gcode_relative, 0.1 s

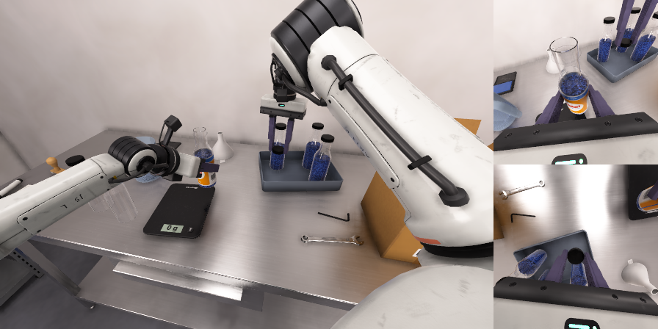R 553 -448 162, 0 0 -100, 84 54 0, 40. L 618 -211 145, 44 -67 -60, -83 -55 0, 57. Camera 143 -48 491, 68 -45 -58, -55 -83 0

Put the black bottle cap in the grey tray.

T1 G91 G1 X-0.2 Y-0.4 Z-22.9 A-0.1 B0.2 C-0.2 S30.3
T2 G91 G1 X5.6 Y15.1 Z-2.9 A0.0 B0.0 C0.8 S47.5
